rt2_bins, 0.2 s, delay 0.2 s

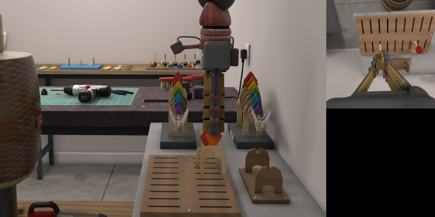R 652 -307 151, 0 0 -100, 3 100 0, 5. Camera 527 -1311 382, 2 98 -19, 100 -2 0

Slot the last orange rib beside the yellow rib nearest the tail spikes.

0 124 162 141 127 127 128 255
